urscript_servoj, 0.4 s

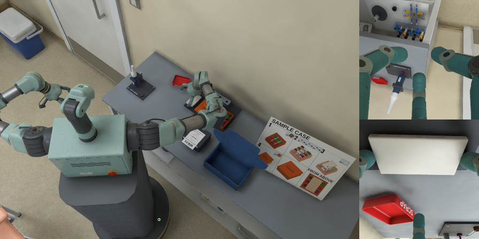R joints 44 60 -55 78 -122 78 61, 511 -437 34, 18 20 -96, -31 94 13, 113, tips 0 -64 147, 52 31 147, -60 34 147. L joints 61 65 -67 121 111 -83 -24, 423 236 183, 12 -40 -91, 19 91 -38, 33, tips 0 25 147, 21 -12 146, -21 -12 146. Torso joints 491. Base. Camera -481 -303 1533, 49 -3 -87, -6 -100 1
servoj([0.7612, 1.0392, -0.9678, 1.3581, -2.1342, 1.3544, 1.0657]) # right
rq_move(52) # right
set_thumb([0.000, -0.064, 0.147]) # right
set_index([0.052, 0.031, 0.147]) # right
set_middle([-0.060, 0.034, 0.147]) # right
servoj([1.0655, 1.1396, -1.1650, 2.1184, 1.9348, -1.4444, -0.4117]) # left
rq_move(195) # left
set_thumb([0.000, 0.025, 0.147]) # left
set_index([0.021, -0.012, 0.146]) # left
set_middle([-0.021, -0.012, 0.146]) # left
set_torso([0.491])
set_base([0.000, 0.000, 0.0000])

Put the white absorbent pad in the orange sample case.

servoj([0.7529, 1.2207, -0.9296, 1.4992, -2.0463, 1.4025, 1.0326]) # right
rq_move(80) # right
set_thumb([0.000, -0.063, 0.147]) # right
set_index([0.047, 0.027, 0.147]) # right
set_middle([-0.060, 0.035, 0.147]) # right
servoj([1.0655, 1.1413, -1.1648, 2.1224, 1.9336, -1.4437, -0.4094]) # left
set_thumb([0.000, 0.025, 0.146]) # left
set_index([0.022, -0.012, 0.147]) # left
set_middle([-0.021, -0.012, 0.147]) # left
set_base([0.000, 0.000, -0.0001])
